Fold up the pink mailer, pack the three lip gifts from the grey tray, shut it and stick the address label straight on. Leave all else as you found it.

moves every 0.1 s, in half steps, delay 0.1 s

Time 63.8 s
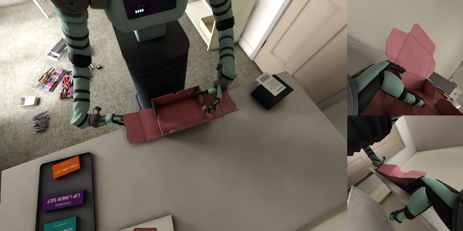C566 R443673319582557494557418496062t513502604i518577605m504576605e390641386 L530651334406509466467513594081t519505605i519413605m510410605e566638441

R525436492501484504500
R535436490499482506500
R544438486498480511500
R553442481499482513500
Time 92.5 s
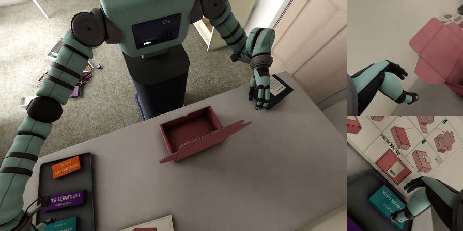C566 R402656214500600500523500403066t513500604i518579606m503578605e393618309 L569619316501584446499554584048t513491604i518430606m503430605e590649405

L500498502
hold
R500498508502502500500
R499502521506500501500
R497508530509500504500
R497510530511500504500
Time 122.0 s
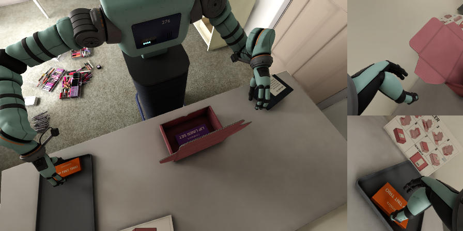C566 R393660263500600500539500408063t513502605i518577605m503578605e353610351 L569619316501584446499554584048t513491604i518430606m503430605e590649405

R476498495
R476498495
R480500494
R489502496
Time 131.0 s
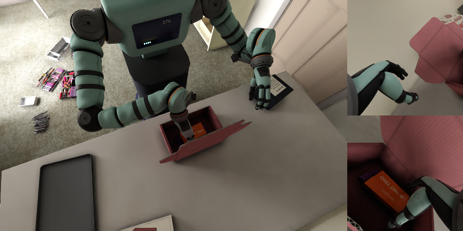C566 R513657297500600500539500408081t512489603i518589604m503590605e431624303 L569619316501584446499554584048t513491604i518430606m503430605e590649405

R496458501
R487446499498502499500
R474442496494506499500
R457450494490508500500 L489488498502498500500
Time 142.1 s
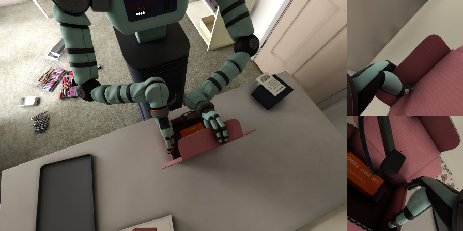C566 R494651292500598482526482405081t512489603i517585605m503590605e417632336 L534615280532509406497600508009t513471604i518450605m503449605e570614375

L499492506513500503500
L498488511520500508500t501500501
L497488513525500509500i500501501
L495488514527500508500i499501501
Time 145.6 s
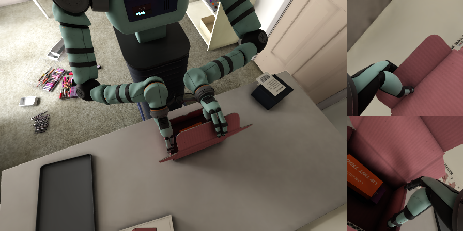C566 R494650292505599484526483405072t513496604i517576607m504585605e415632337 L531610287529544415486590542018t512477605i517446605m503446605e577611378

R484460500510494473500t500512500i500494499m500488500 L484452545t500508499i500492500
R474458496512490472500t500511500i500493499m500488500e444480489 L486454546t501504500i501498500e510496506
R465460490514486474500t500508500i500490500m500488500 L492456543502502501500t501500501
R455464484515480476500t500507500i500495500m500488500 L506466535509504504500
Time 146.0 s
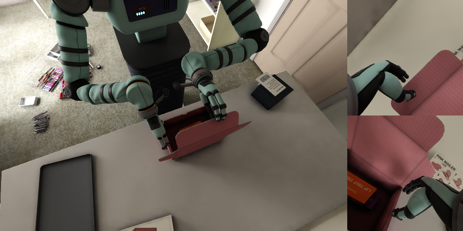C566 R490642291526596495530487405045t513511605i517566605m504570605e404628335 L529601297527544414487590542032t512484604i518439605m503439605e579610380

R450468479515478478500i500495500m500495500 L523474529518506506500
R453466474515480478500t500503500m500495500 L539482526527506508500
R460466470517482475500t500503500 L550490521531506509500e548464530
R468468462519486475500t501509499i500493499m500496499 L554492518533508511500e552452531
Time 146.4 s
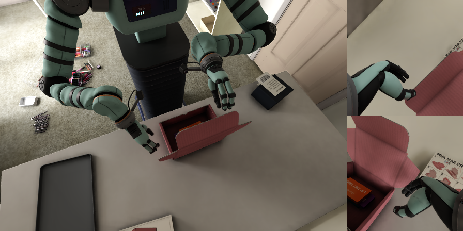C566 R480635286542590512543492410034t513515605i517562605m504562605e389620334 L536598302520560423484580558031t512482605i518439605m503439605e588605386

R475468457521488475500t500501500i500499500m500499500 L556492518534508513500e551446533
R479470456521490475500t500505499i500496499m500498499 L555496516534508513500e548444536
R483470453521490475500t499498500i500503500m500501500 L555498514534508513500e542440537
R489468453522490472500 L553500508534508513500
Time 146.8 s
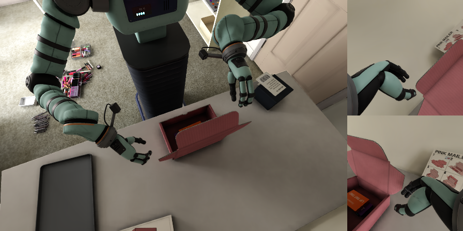C566 R476628276556577529549497413027t513520604i517558605m504560605e386615331 L548598306509579440482561577031t513482605i518439605m503439605e598593394

R493468454522492472500m500501501 L550506503532508515500
R504470456521494475500 L549512497529510520500
R515472457519494475500 L550514492528510522500
R524478470518496479500 L551516490528510522500
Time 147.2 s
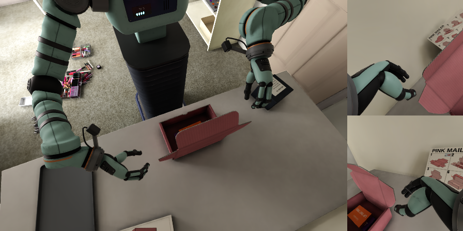C566 R477621266568559544554501416031t512518604i517561605m504561606e394613325 L558601306493591460481539590031t513482605i518439605m503439605e604583401

R529486483513498485500 L549520490528510522500
R528496497506500490500 L547520491528508522500
R524502507503500495500 L543518490526508523500
R512502507 L537518491521508526500
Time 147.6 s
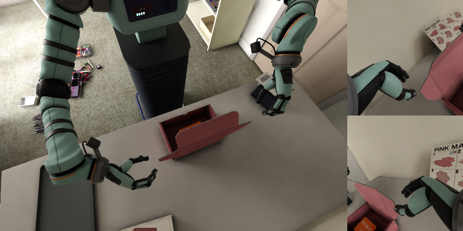C566 R483620264572550549555503417031t512518604i517561605m504561606e400614323 L568606304475595480483516597031t513482605i518439605m503439605e605579403

L529518493515506529500
L519518495510504533500
L513520495504502534500
L511520495500500535500
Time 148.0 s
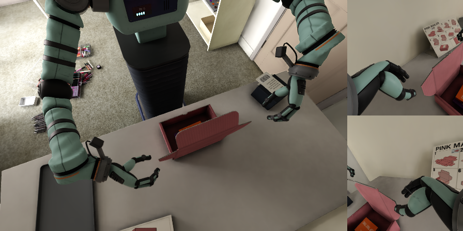C566 R484621264572550549555503417031t512518604i517561605m504561606e400614323 L573610302452587488484504599031t513482605i518439605m503439605e604583403

L509520496499500537500
L509520496499500537500
L507520496499498537500
L505520497499498537500
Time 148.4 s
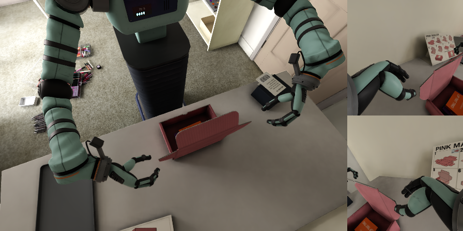C566 R484621264572550549555503417031t512518604i517561605m504561606e400614323 L574615301429569487483500599031t513482605i518439605m503439605e602592403

L503520497498500535500
L497520495499500529500
L486518493501500520500
L478516495501500512500
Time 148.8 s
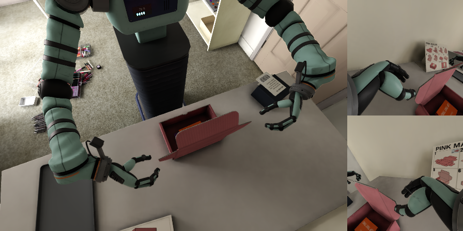C566 R484621264572550549555503417031t512518604i517561605m504561606e400614323 L573619299416552487483497599031t513482605i518439605m503439605e599600401

L477512497499500506500
L484504500
hold
hold
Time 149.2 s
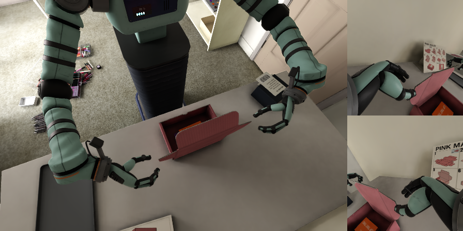C566 R484621264572550549555503417031t512518604i517561605m504561606e400614323 L570621299414549487483497599031t513482605i518439605m503439605e598602401

L500498502
R501498504t500502500i500498500m500497499 L499498502t500496500i500503500m500503500
R503500512498500499500t500504500i500496500m500494499 L489498507498500499500t500494500i500505500m500505500
R507502521495500497500t500504500m500495500 L480502511496498499500t500494500i500505500m500505500
R514502525495500497500t500504500i500496500m500496500 L472504511494498499500t500494500i500506500m500505500
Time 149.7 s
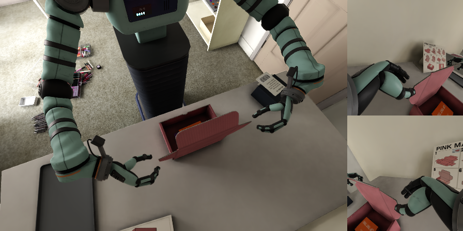C566 R485621266572550548555501417024t513521604i517558605m504557605e400615324 L568622299414550486483498598022t513477605i518443605m503443605e598603402

R521506526496498499500t500503500i500496500m500496500 L467504508493500497500t500495500i500506500m500505500
R525506521t500503500i500496500m500495500 L467504502t500495500i500506500m500505500
R524506515t500503500i500496500 L472504494t500494500i500506500m500506500
R514502509t500503500i500496500m500495500 L483502496t500494500i500506500m500506500
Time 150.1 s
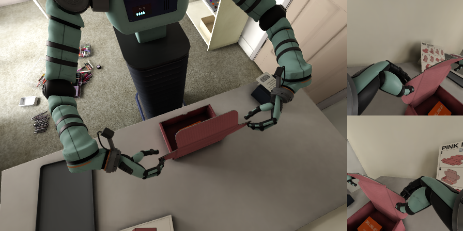C566 R490623270572550548556499417016t513524604i517554605m504552605e401618326 L562623299415550484483501598009t513472605i518450606m503449606e597605403

Rt500503500i500496500m500495500 Lt500494500i500506500m500506500
Rt500504500i500496500m500495500 Lt500494500i500506500m500506500
R499496502t500504500i500496500m500495500 Lt500497499i500503499m500501499
Rt500504500i500496500m500495500 Lt501488495i499508496m500502498
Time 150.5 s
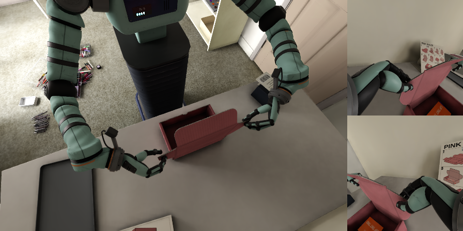C566 R490623271572550548556499417007t513528604i517549605m504546605e401618326 L561623299415550484483501598001t513468606i518454607m503455606e597605403

Rt500504500i500496500m500495500 Lt502479490i498514493m501505496
Rt500504500i500495500m500497500 Lt503473486i498517490m501507496
Rt500499500i500495500m500500499
Rt500505498i500497498m500497498 Li500518491m500508496
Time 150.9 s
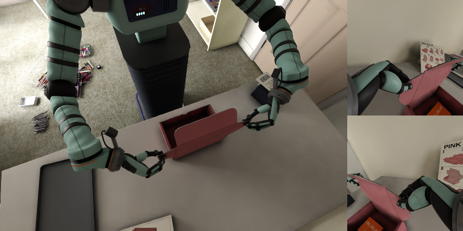C566 R490623271572550548556499417001t513530605i517545606m504543606e401618326 L561624299415550484483501598000t513465604i518455605m504456604e597605403

Rt501516494i500492496m500494497
Rt503525489i499487493m500491496
Rt503525488i499486493
Rt503525488i498486493m501491495
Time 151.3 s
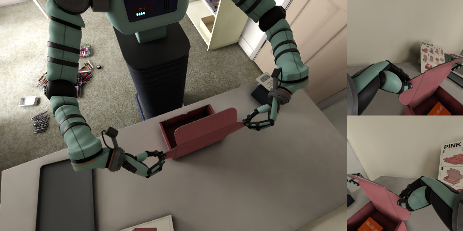C566 R490623271572550548556499417000t513532604i518543605m502542605e401618326 L561624299415550484483501598000t513465604i518455605m503456604e597605403

Ri498486493m503491495
R497498505500506500500m503490495 L497498505500496500500
R496502509500514500500 L496502509500486500500
R495504515500522498500 L495504514500476500500
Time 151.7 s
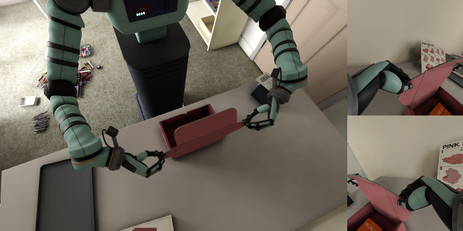C566 R490624271574550544552499414000t514533604i519543605m504542605e399619327 L561624299416550480478501598000t513465604i518455605m503456604e598605405

R496506519500530500500 L492508516500470500500
R497508521500534500500e480528536 L488510517502466500500
R501508522500536500500e489534542 L484510518502466500500
R505508521502536500500e502540543 L479510517500466502500
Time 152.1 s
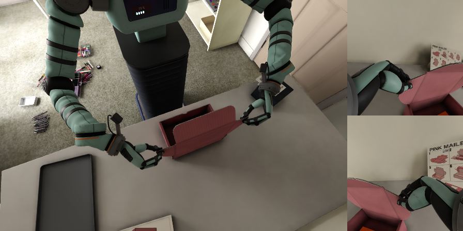C566 R489624275583550524529498404000t514532604i519542604m503542605e394624335 L559624303423551460455502589000t513465604i518456605m503455604e602599411

R507508523502536500500 L478508513500464502500
R509508522502538500500 L478508509500462502500
R513508522501538498500 L475508506500462502500
R517508521501538498500 L474506504500462500500
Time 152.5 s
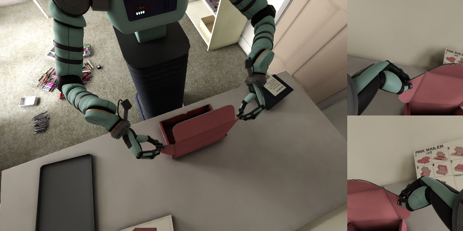C566 R489624278587550500502498400000t514532604i519542604m503542605e399634345 L556624305436550441432501574000t513465604i518455605m503456604e592618417

R517506521502538500500 L474506504500462500500
R517504521500538500500 L474506504499462502500
R519504520500538500500m501492496 L474504502500462502500
R519504518502536500500e563520541 L474504502500462500500
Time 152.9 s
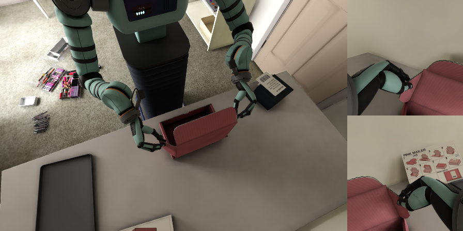C566 R491624282584549476473498404000t514532604i519543604m502541605e414644358 L553625306456549425414501551000t514465604i518455605m503456604e576633415

R520504516502536500500e543508518 L473504500500462500500
R522504513502538500500e541504509 L471502499500462502500
R522504513502538500500e544502504 L472502496500464502500
R523502511500536500500e548498501 L474502494502464501500
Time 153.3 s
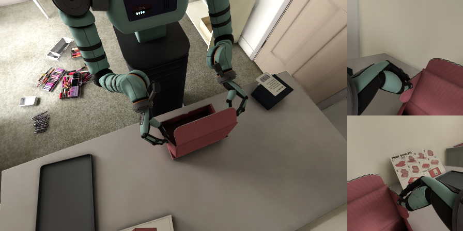C566 R494625284574549453447499415000t515532604i519543605m502541605e423645361 L549625307479548415403501525000t514465604i518454606m503456604e557642410

R523502511500536500500e555498507 L473502492502464500500
R520504516500532498500t500525488i497485492e556500520 L473506498498468500500
R515510521499526494500e542502529 L472510505494474501500
R508516525494518493500 L475516514492482502500
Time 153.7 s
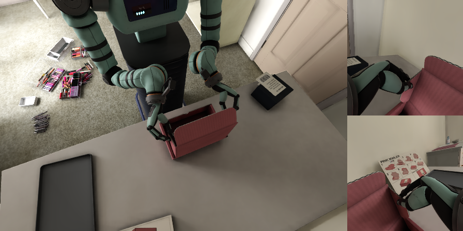C566 R496625287561547436428499431000t515532604i519544605m502541605e433645365 L545625307501546411400501500000t514465604i518454606m503456604e541644405

R499524531489508490500 L479524525488492501500
R494532534489502488500 L481532531484498500500e513512548
R489540533489498488500 L483540531484502502500
R491544531489496490500 L487544530486504501500
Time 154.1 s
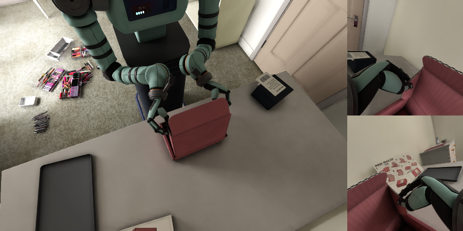C566 R493630294561535429424499435000t514532604i520543604m501542605e426647373 L542630314505535407400500495000t514465604i518454606m503455605e542647415

R492546529491496490500m503491494 L488546528486504501500
R492548529492496492500 L488550526488504501500
R493548524492498494500 L489550523490502500500
R496542519495498495500 L492544518494502501500e479504540
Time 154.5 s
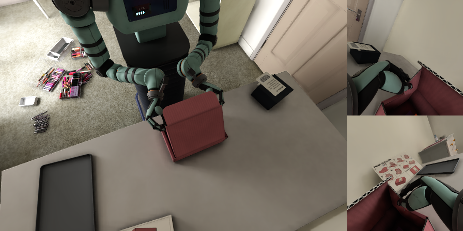C566 R491640300564525427425499434000t513532604i520543604m501542605e417648379 L540640320504525403400501496000t513466604i519455605m503455605e544647425

R498536517497498497500e485500522 L493538514496502501500e458504541
R498524511499498496500e495500522 L494528510498502500500e464502529
Re499500513 L495514505
R503502503
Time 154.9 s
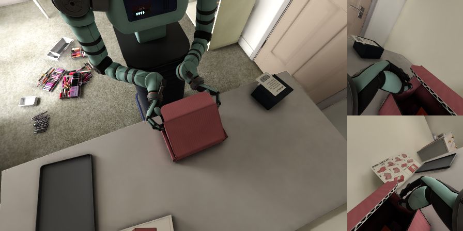C566 R490645302565521427425500434000t512532604i520542604m501542605e416648382 L539645321504522402400500496000t513466604i519455605m503455605e538648431

R503500503
hold
Rt502523490i497488495m503491495 Lt501487495i499509497m501505498
R503498503500498502500t501520491i497490495 Lt501500500i500501500m500501500
Rt501518492i498491496m502492496 Lt500501500i500499500m500499500
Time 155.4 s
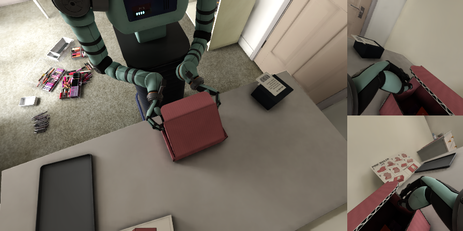C566 R490645302565521427425500434000t512531604i518542604m505542606e416648382 L539645322504522403400500496000t513467605i519454606m504455605e537648431

Rt501517493i499492497m499494497 Lt500501500i499499500m499498500
Rt501517493i499493497 Lt499501499i500498499m500497499
R502500501t501516494 Lt499502499i500498499m500497499
Rt501515494i499493497 L498500500500500500500t499508500i500492499m500492500
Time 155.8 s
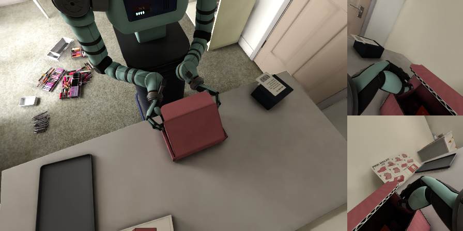C566 R490645302565522427425500434000t512531604i518543604m503542605e416648382 L539645322503523403400500497005t513468604i519451605m503452605e537648431

Lt500514500i499486499m500487500
Ri499494497 L500498502t500517500i499479498m500484500
Rt501515495i499495498 Lt500519500i498479499m500484500
Lt500518500i499484500m500483500
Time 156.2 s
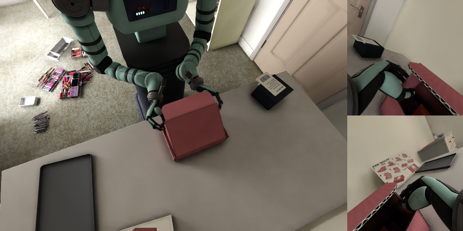C566 R490645302565522427425500434000t512531604i517542604m503542605e416648382 L539646322503523403400500496040t513485604i518431604m503435605e537648431

Rt502515495 Li500493501
hold
hold
hold
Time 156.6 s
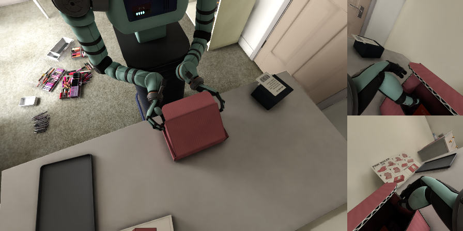C566 R490645302565522427425500433000t512531605i518542604m503542606e415648382 L539646322503523403400500496062t513498604i518424605m503423605e537648431

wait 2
L500496502500502500500
L501494504500506500500
L502494510500508500500
L506494517502514500500
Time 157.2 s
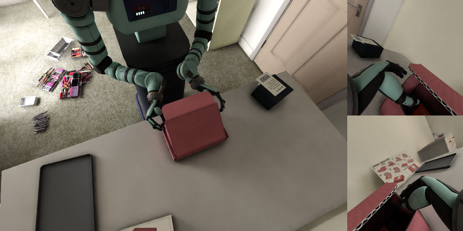C566 R490645302565522427425500433000t512531605i518542604m503542606e416648382 L539645322500523403400500500062t513498604i518424605m503423605e540648433

L508492527504520501500e531492542
L518488531508524500500e532490550
L527482528512528499500e548484546
L538476522516530500500e569478533
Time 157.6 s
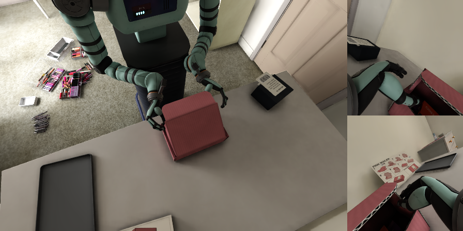C566 R490645302565522427425500433000t512531605i518542604m503542606e416648382 L542643328482529406402499518062t513498604i518424605m503423605e548645442

L546470514518530500500e593468513
L544464504520528497500e605460494
L533462500521526493500
L518458498522526489500
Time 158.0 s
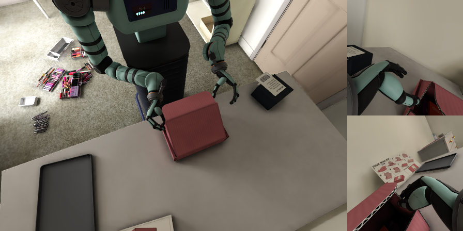C566 R490645302565522427425499433000t512531605i518542604m503542606e416648382 L551637330464543417408497538062t513498604i518424605m503423605e569637443

L505454495522526487500
L499452494519526485500e576448455
L495452495519528483500
L490454494519526483500
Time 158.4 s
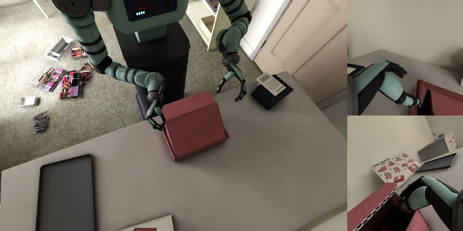C566 R490645302565522427425499433000t512531605i518542604m503542606e416648382 L551628330455559433417500556062t513498604i518424605m503423605e586626433

L484458492518524481500
L475464490517520477500
Rt503515494i499496498m501495497 L464470488516518474500
L454476486516516472500
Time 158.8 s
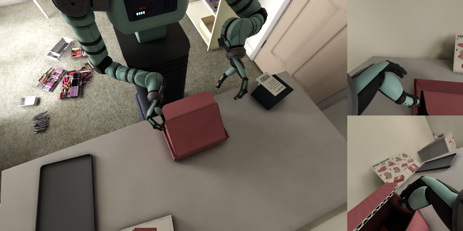C566 R490645302565522427425499434000t512531605i517542604m503542605e416648382 L546621328457575449427505568062t513498604i518424605m503423605e592618419

L449480485516514472500
L449482483515512470500
L446484482515512468500
L442486481513514468500e465480405
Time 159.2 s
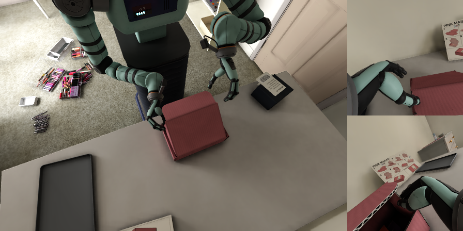C566 R491645302565522427425499433000t513531604i517543604m503543605e416648382 L536618324472588463436512576062t513498604i518424605m503423605e587616397

L440490479511516469500
L435496476512516471500e453476415
L430500473512516471500e448472418
L430504473510516471500e440478428
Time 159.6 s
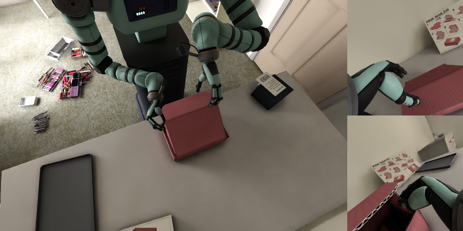C566 R491645302565522427425499434000t513531604i517543604m503542605e416648382 L523618318490596473450518584062t513498604i518424605m503423605e577611378

L432508475510516471500e436484439
L442512479509512475500e444488454
L455516484506510482500
L471520490504508489500
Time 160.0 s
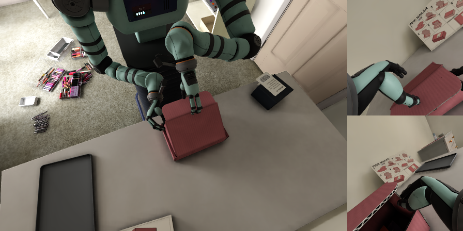C566 R490645302565522427425500433000t513531604i517543604m503542605e416648382 L511621313506598480462520590062t513498604i518424605m503423605e565608367

L487522497
Ri500496499 L498514500
L500504502
hold
